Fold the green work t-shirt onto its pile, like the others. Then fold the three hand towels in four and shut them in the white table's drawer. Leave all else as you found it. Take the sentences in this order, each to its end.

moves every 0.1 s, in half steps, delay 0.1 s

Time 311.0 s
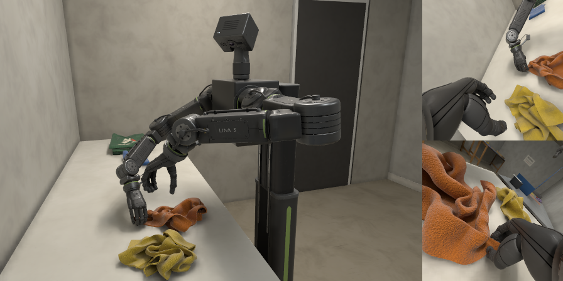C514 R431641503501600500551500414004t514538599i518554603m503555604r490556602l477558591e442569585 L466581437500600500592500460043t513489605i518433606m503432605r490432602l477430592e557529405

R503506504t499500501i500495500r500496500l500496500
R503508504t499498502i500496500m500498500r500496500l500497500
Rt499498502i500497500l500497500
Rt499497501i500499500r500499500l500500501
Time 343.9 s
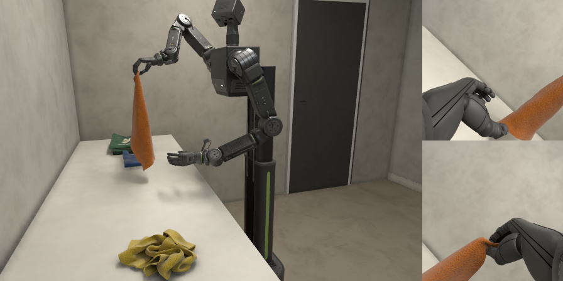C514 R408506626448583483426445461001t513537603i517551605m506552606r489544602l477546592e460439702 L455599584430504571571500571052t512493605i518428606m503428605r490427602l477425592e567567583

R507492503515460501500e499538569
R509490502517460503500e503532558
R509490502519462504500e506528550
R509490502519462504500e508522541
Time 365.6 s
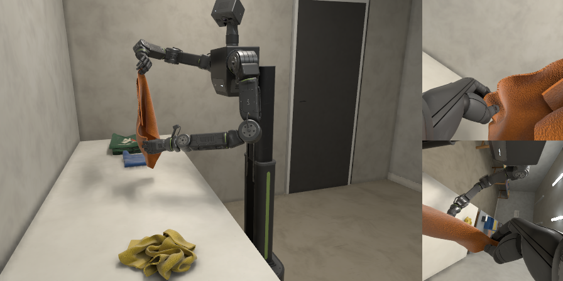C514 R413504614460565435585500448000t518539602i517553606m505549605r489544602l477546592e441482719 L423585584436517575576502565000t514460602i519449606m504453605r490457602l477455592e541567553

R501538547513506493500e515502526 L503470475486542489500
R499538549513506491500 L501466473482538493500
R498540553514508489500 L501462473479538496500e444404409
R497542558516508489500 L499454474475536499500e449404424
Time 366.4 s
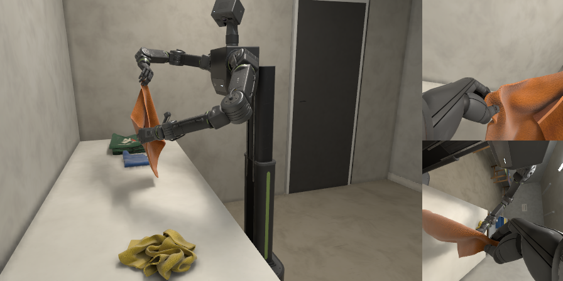C514 R412519632463579450580500440000t518539602i517553606m505549605r489544602l477546592e447484728 L423574576474538589596506526000t514461602i519449606m504453605r490457602l477455592e523537517

R500548553518510488500 L492432481474536501500
R502548542518510488500 L493432485474536501500
R504548532516510489500e503502504 L492430489474532503500l500501500
R504546520516510487500 L493428493471522510500
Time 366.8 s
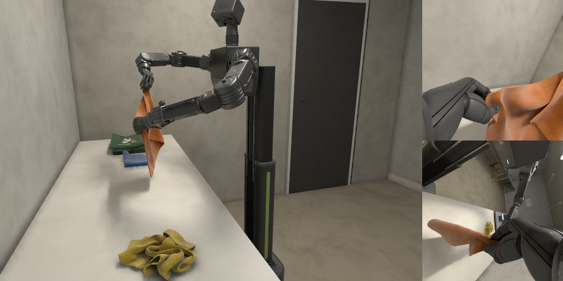C514 R411528642467586461576500435000t518539602i517553606m505549605r489544602l477546592e449487731 L422562572493553584600509502000t514461602i519449606m504453605r490457602l477455592e517523512

R504548511516512487500 L494424499469512518500
R507550507515512485500 L494420503468504524500
R509552504513512485500 L493418505467502529500
R509552504513512485500 L491414506467500529500
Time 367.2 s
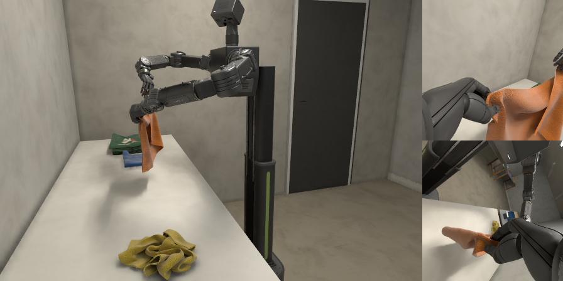C514 R412537644473592471572500430000t518539602i517553606m505549605r489544602l477546592e449487731 L421551571493567574598518493000t514461602i519449606m504453605r490457602l477456592e514512510

R507550505514512487500 L491414508467500529500
R507548503514512487500e486502482 L491416508469500528500t504469479
R505546503514512487500 L492420510469502528500
R504540501514514487500 L492428510468500526500m500510494e492448502
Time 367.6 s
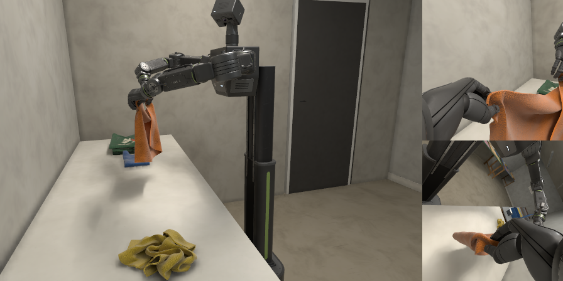C514 R413546645479596480567499426000t518539602i517553606m505549605r489544602l477546592e447489728 L418537572481577561594533488000t514461602i519449606m504453605r490457602l477456592e514500508

R504536499514512487500 L492434512468496526500r500501500
R506532499510512488500 L492442512470488522500t504469478i498526488
R506530497508510490500 L492446514473478519500
R507528495507510493500 L490446512475470519500
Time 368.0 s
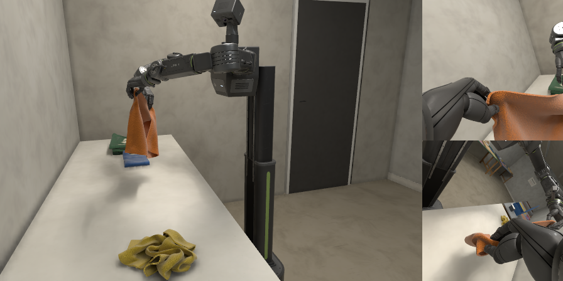C514 R413551645484598487562500422000t518539602i517553606m505549605r489544602l477546592e445489726 L417528573470583547589542483000t514460602i518449606m503454605r490458602l477456592e513493508

R507526493507510493500 L488448512476468521500
R506524491505510493500 L488448512476466521500
R506524489504510491500 L487452515478468521500
R506524487504510491500 L487454517477468519500
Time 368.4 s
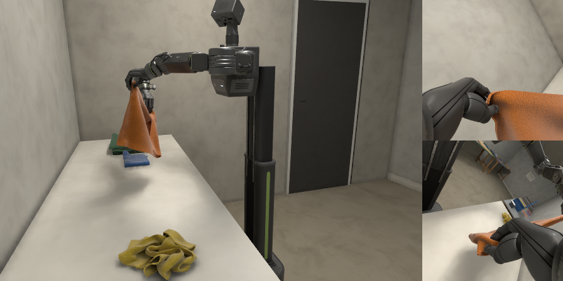C514 R414557643489599492557500418000t518539602i517553606m505549605r489544602l477546592e443490723 L414519574453584526586550493000t513460602i517449606m502454605r490458602l477456592e510495509

R505522485504512491500 L487458519477468519500
R507520482505512493500 L488460521475468519500e437486533
R508518480507510493500 L488464521475468519500e437474534
R508516478507510493500e484498470 L488466521475468519500
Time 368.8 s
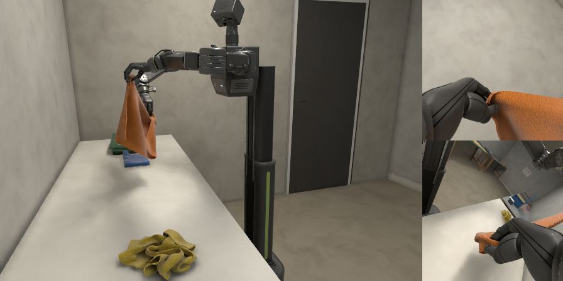C514 R415561641493600495551499414000t518539602i517553606m505549605r489544602l477546592e441492720 L411512576441581505581559501000t513460602i517449606m502453605r490458602l477456592e502495513

R508512478507510493500e484498469 L488470521477470519500
R506508478505508493500e487498474 L490474520481472516500
R506506480503508493500e489500476 L492484522482476512500e446444547
R505504485503506495500 L494488523485482509500e459394553
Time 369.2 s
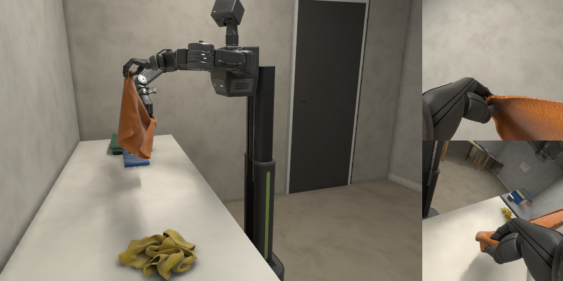C514 R415563638497600499547500412000t518538602i517553606m505549605r489544602l477546592e439492716 L408508579435575487575566506000t513460602i517448606m502453605r490458602l477456592e492491519

R506502489 L496490513489486508500m502511494e477358559
L500492500493490505500i499527487e493386546
R504500497500502500500 Le501434526
hold
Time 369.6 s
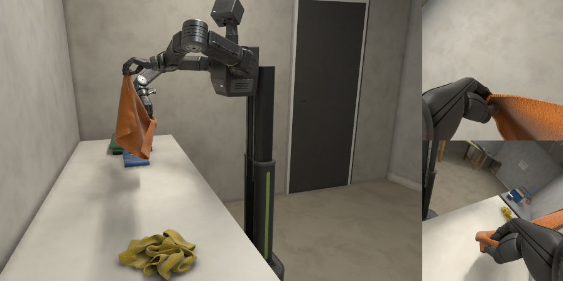C514 R416563636500600500545500411000t518538602i517553606m505549605r489544602l477546592e438491714 L407506581433570476570571508000t514460602i518449606m504453605r490458602l477456592e487473528

hold
hold
L502498500
R504498501
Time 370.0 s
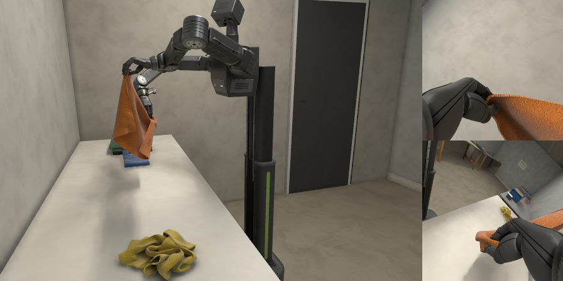C514 R416563635500600500545500411000t518538602i517553606m505549605r489544602l477546592e438491714 L407506580433570474570571508000t514460602i519449606m505453605r490458602l477456592e487470529

hold
hold
hold
hold
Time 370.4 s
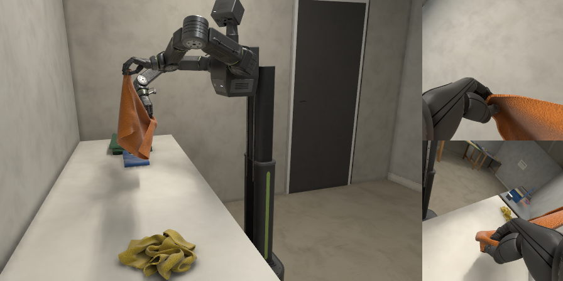C514 R416563635500600500545500411000t518538602i517553606m505549605r489544602l477546592e438491714 L407506581433570474570571508000t514460602i519449606m505453605r490458602l477456592e487469529

hold
hold
hold
hold
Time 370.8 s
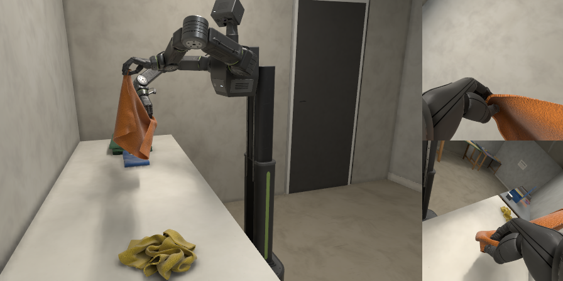C514 R416563635500600500545500411000t518538602i517553606m505549605r489544602l477546592e438491714 L407506580433570474570571508000t514460602i519449606m505453605r490458602l477456592e487470529

hold
hold
hold
hold
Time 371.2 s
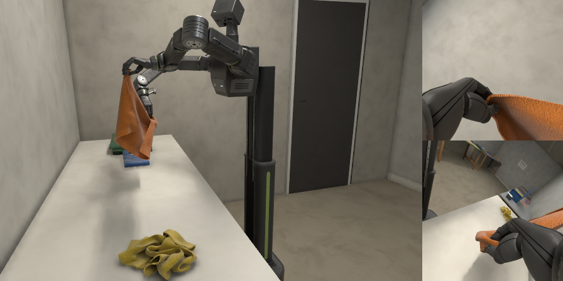C514 R416563635500600500545500411000t518538602i517553606m505549605r489544602l477546592e438491714 L407506580433570474570571508000t514460602i519449606m505453605r490458602l477456592e487470529

hold
hold
hold
hold
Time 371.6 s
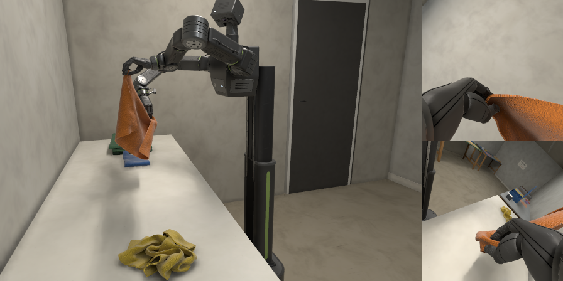C514 R416563635500600500545500411000t518538602i517553606m505549605r489544602l477546592e438491714 L407506580433570474570571508000t514460602i519449606m505453605r490458602l477456592e487470529

hold
hold
hold
hold
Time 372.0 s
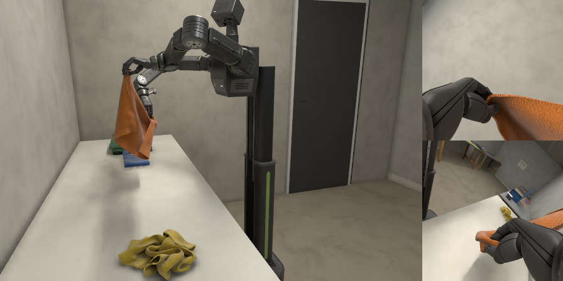C514 R416563635500600500545500411000t518538602i517553606m505549605r489544602l477546592e438491714 L407506580433570474570571508000t514460602i519449606m505453605r490458602l477456592e487470529

hold
hold
hold
hold
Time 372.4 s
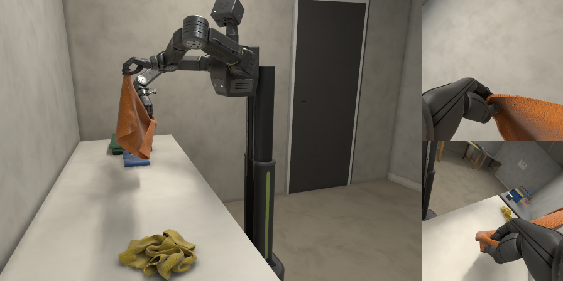C514 R416563635500600500545500411000t518538602i517553606m505549605r489544602l477546592e438491714 L407506580433570474570571508000t514460602i519449606m505453605r490458602l477456592e487470529

hold
hold
hold
hold
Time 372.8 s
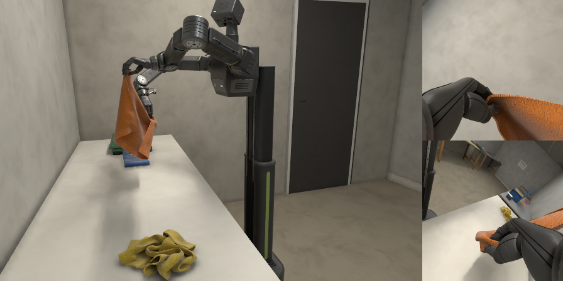C514 R416563635500600500545500411000t518538602i517553606m505549605r489544602l477546592e438491714 L407506580433570474570571508000t514460602i519449606m505453605r490458602l477456592e487470529

hold
hold
hold
hold
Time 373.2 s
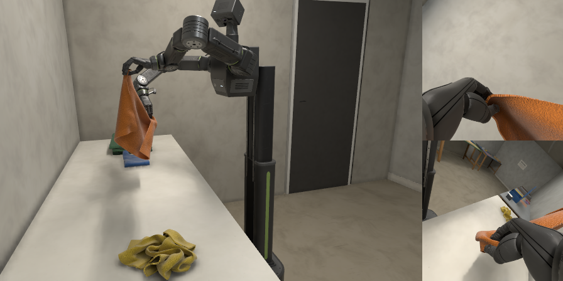C514 R416563635500600500545500411000t518538602i517553606m505549605r489544602l477546592e438491714 L407506580433570474570571508000t514460602i519449606m505453605r490458602l477456592e487470529

hold
hold
hold
hold
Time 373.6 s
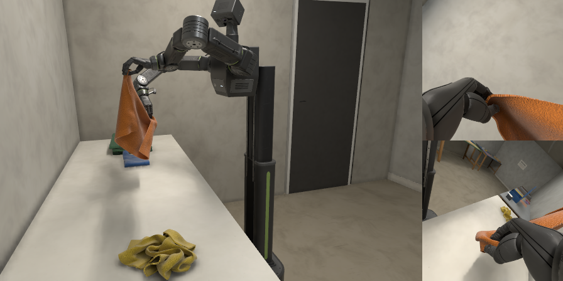C514 R416563635500600500545500411000t518538602i517553606m505549605r489544602l477546592e438491714 L407506580433570474570571508000t514460602i519449606m505453605r490458602l477456592e487470529

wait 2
Rt501529481i500477490m499489495
R502500500t500526483i500479491
R502502500t499519490i500483494m499492497r500501500l500501500
Rt497503499i502491498m499498499r500505500l500505500
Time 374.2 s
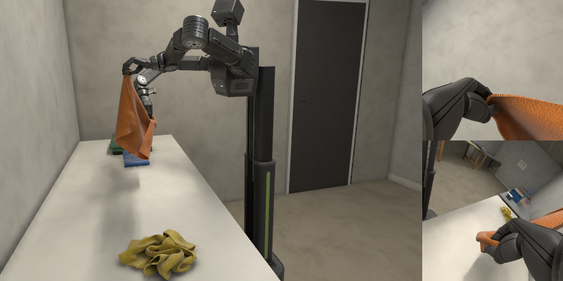C514 R416563635500600500545500411000t517539602i515553606m505549605r489544602l477546592e438491714 L407506580433570474570571508000t514460602i519449606m505453605r490458602l477456592e487470529

R504502499t496490502i503498499m499503500r500508500l501506500
R504502499500502500500t495489502i502498499m499502500r500506500l500506500
R504502499t494485501i502503499m499506500r500508500l500507500
R504502499t496491500i502501500m500503500r500503500l500503500
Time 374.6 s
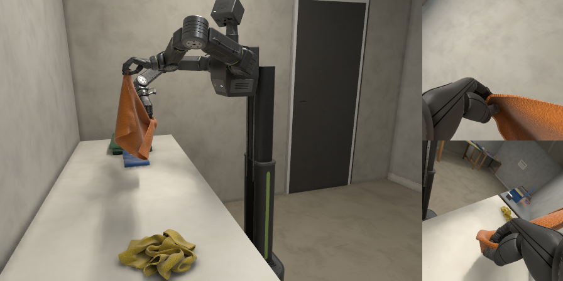C514 R416564635500600500544500410007t514531604i517551605m504551605r489550602l477551592e438492714 L407506580433570474570571508000t514460602i519449606m505453605r490458602l477456592e487470529

R502502500500502500500t499491500i502507500m500507500r500507500l500507500
Rt501498500i500503500m500502500r500503500l500503500
R502500500t501495500i499507500m500507500r500507500l500508500
R504500499500502500500t501499500i499502500m500502500r500503500l500503500
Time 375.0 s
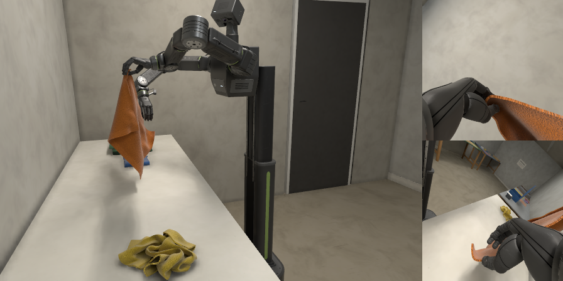C514 R416564635500600500544500410022t511521604i519556605m503556605r489556602l477557592e438492714 L407506580433570474570571508000t514460602i519449606m505453605r490458602l477456592e487470529

Rt500494500i500507500m500507500r500507500l500508500
Rt500498500i500502500m500502500r500502500l500502500
R502498500500502500500t500493500i500507500m500507500r500507500l500507500
Rt500498500i500502500m500502500r500502500l500502500
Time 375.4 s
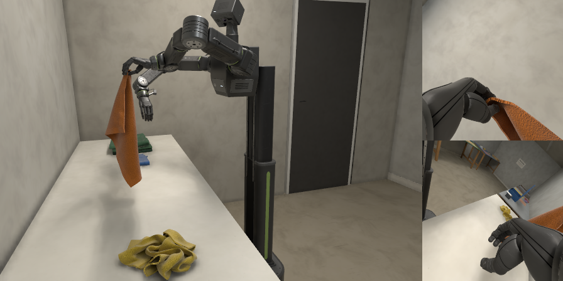C514 R416565635500600500543500410033t512517604i518562605m503562605r489563602l477565592e438492714 L407506580433570474570571508000t514460602i519449606m505453605r490458602l477456592e487470529

R502498502502506498500t500493500i500507500m500507500r500507500l501505500
R505498505501512494500t500498500i500502500m500502500r500502500l500502500
R508498519502522489500t501495500i500505500m500505500r500505500l500504500
R513496534503530485500t501498500i500502500m500502500r500501500
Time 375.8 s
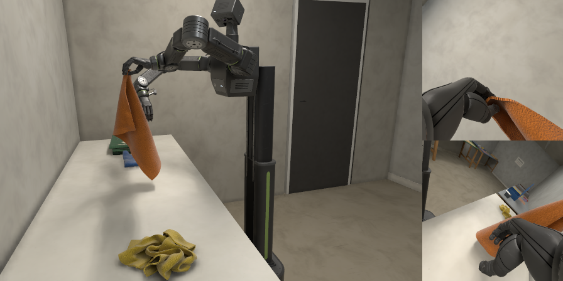C514 R416565635501600500541500409042t512512604i518567605m503567605r489567602l477569592e438492714 L407506580433570475570571508000t514460602i519449606m505453605r490458602l477456592e487470529

R518494553505534483500t500497500i500503500m500503500r500503500l500503500
R521494565504536481500t500498500
R521494569504536481500
R519494568504536481500l500501500
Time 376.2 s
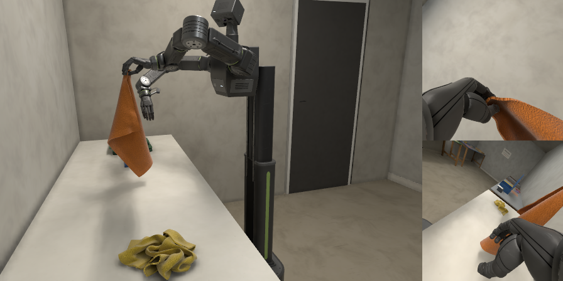C514 R418564641509600501525499403048t513509604i518570605m503570605r489570602l477572592e442491722 L407506580433570475570571508000t514460602i519449606m505453605r490458602l477456592e487470529

R513496559502536481500t500499500
R508498549500536480500
R506502542498536480500
R503506538496538480500i500501500m500501500
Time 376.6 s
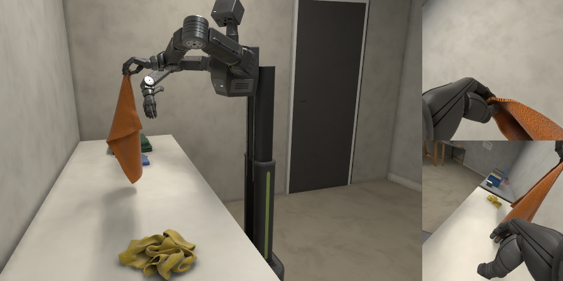C514 R421563653522598499502499400050t513508604i518571605m503571605r489571602l477574592e449492731 L407506581433570475570571508000t514460602i519449606m505453605r490458602l477456592e487470529

R503510536495538483500
R503514534493538483500
R504516534493536483500e532526530 Le498502500
R504518532492536481500r500501500
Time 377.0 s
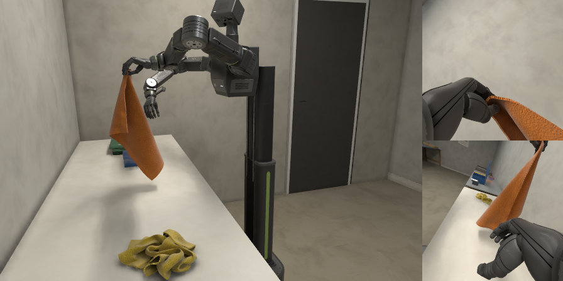C514 R421565659531595490479497402051t513507604i518571605m503571605r489571602l477574592e454494737 L407506581433570475570571508000t514460602i519449606m505453605r490458602l477456592e487470529

R502518530494536481500
R501520528494536481500
R501520526495536483500
R503522524493538483500t500499500
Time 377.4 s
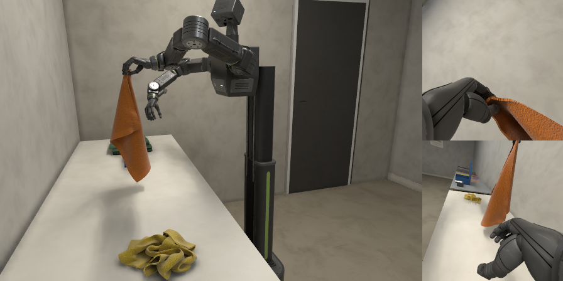C514 R422568664538590479459496409051t513507604i518571605m503572605r489572602l477574592e460498742 L407506581433570474570571508000t514460602i519449606m505453605r490458602l477456592e487470529

R502522522493538483500
R502520520493538483500
R501520518493536483500
R501518516491536483500
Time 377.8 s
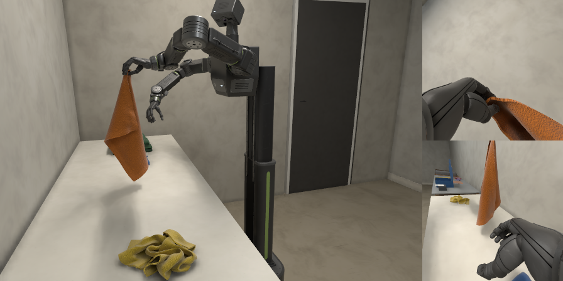C514 R422572667541585467440498420052t513507604i518571605m503572605r489572602l477574592e464500745 L407506581433570474570571508000t514460602i519449606m505453605r490458602l477456592e487470529

R501520514487536486500
R503518514484536489500
R503520514482536491500
R503518514482536493500
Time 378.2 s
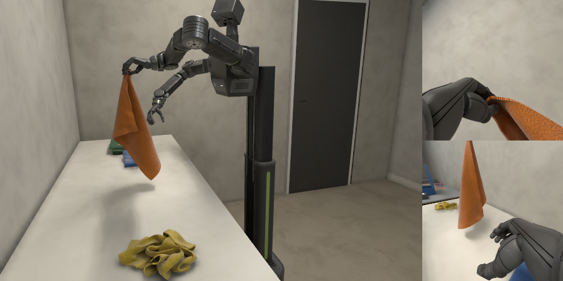C514 R421575670540578452425498434052t513507604i518571605m503572605r489572602l477574592e468502747 L407506581433570474570571508000t514460602i519449606m505453605r490458602l477456592e487470529

R502518512482532493500
R504516509485528495500
R503514507487524494500
R503514507489524494500
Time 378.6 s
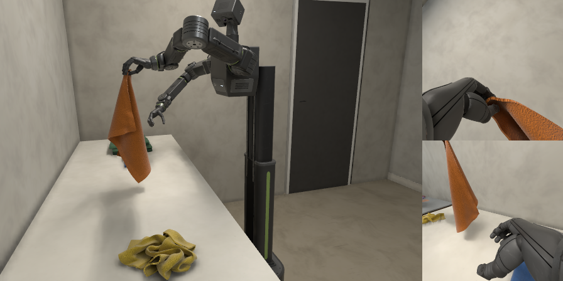C514 R421578671533571438414496450052t513507604i518571605m503572605r489572602l477574592e472505749 L407506581433570474570571508000t514460602i519449606m505453605r490458602l477456592e487470529

R503514507489524494500
R503514507487526494500
R503516507485528495500
R504520509482534493500
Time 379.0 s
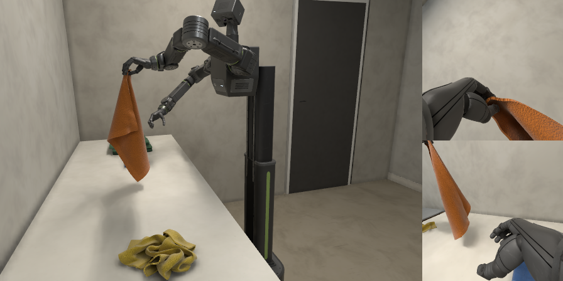C514 R421580672526566429408496462052t513507604i518571605m503572605r489572602l477574592e478511751 L407506581433570474570571508000t514460602i519449606m505453605r490458602l477456592e487470529

R504522509482536493500
R504522511482536491500
R504520509484534493500
R503516506486530492500
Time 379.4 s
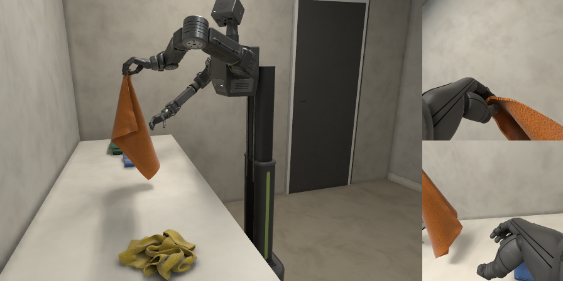C514 R420583673515557419402497480052t513507604i518571605m503572605r489572602l477574592e487521752 L407506581433570475570571508000t514460602i519449606m505453605r490458602l477456592e487470529

R504512501489522496500
R504510499491516498500e535536491
R504506499494510499500e523526492
R504502499498506498500
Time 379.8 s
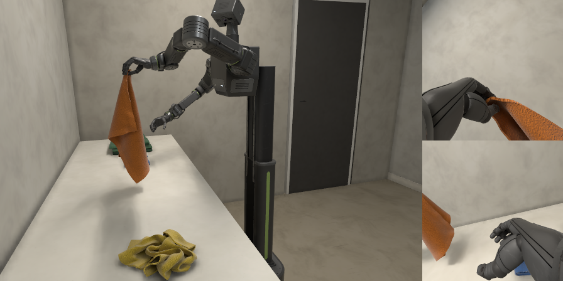C514 R420586674504551414400499495052t513507604i518571605m503572605r489572602l477574592e494528751 L407506581433570474570571508000t514460602i519449606m505453605r490458602l477456592e487470529

hold
hold
hold
hold
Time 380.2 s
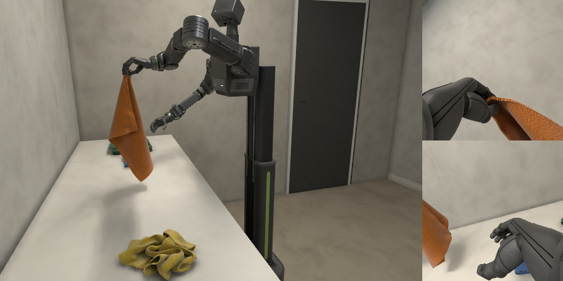C514 R420586674502550413400500497052t513507604i518571605m503572605r489572602l477574592e496530750 L407506581433570474570571508000t514460602i519449606m505453605r490458602l477456592e487470529

hold
hold
hold
hold
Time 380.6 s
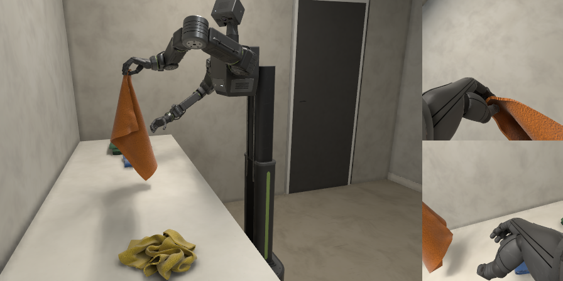C514 R420586674502550413400500497052t513507604i518571605m503572605r489572602l477574592e496529750 L407506581433570474570571508000t514460602i519449606m505453605r490458602l477456592e487470529

hold
hold
hold
hold
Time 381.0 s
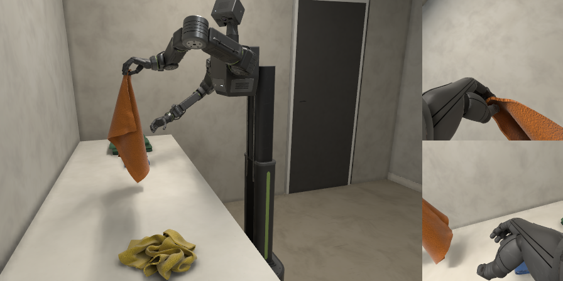C514 R420586674502550413400500497052t513507604i518571605m503572605r489572602l477574592e496529750 L407506581433570474570571508000t514460602i519449606m505453605r490458602l477456592e487470529

hold
hold
hold
hold
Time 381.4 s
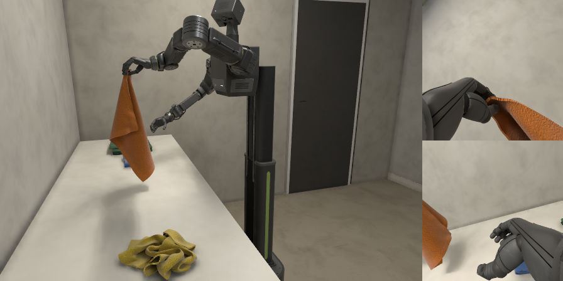C514 R420586674502550413400500497052t513507604i518571605m503572605r489572602l477574592e496529750 L407506581433570474570571508000t514460602i519449606m505453605r490458602l477456592e487470529

hold
hold
hold
hold
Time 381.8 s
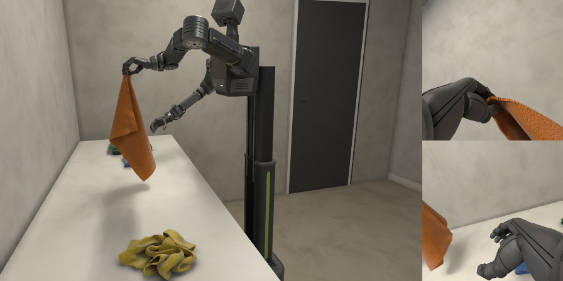C514 R420586674502550413400500497052t513507604i518571605m503572605r489572602l477574592e496529750 L407506581433570474570571508000t514460602i519449606m505453605r490458602l477456592e487470529

hold
hold
hold
hold
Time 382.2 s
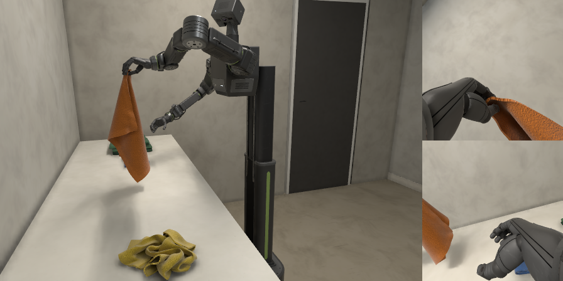C514 R420586674502550413400500497052t513507604i518571605m503572605r489572602l477574592e496529750 L407506581433570474570571508000t514460602i519449606m505453605r490458602l477456592e487470529

hold
hold
hold
hold
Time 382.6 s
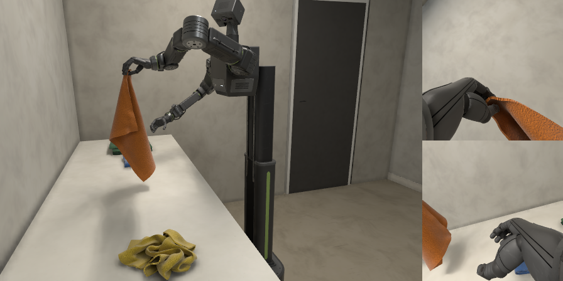C514 R420586674502550413400500497052t513507604i518571605m503572605r489572602l477574592e496529750 L407506581433570474570571508000t514460602i519449606m505453605r490458602l477456592e487470529

hold
hold
hold
hold
